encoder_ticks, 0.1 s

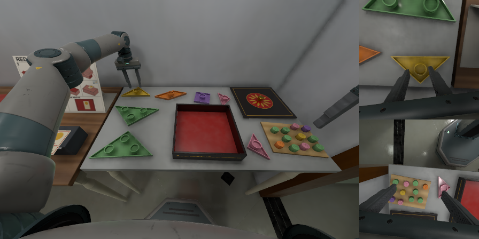R joints 158 80 -132 122 -68 106 -139, 393 -473 1010, 0 0 -100, 0 100 0, 128. L joints 95 27 -101 44 -81 88 -150, 800 345 845, 0 0 -100, -24 97 0, 53. Torso joints 568. Base. Camera 133 4 1291, 66 5 -75, 7 -100 0
3844,2962,548,3435,1273,3257,464,128,3132,2358,903,2545,1132,3046,336,53,568,0,0,2048

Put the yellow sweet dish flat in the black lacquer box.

3844,2962,548,3435,1273,3258,464,128,3129,2358,902,2545,1128,3040,337,53,568,0,0,2048
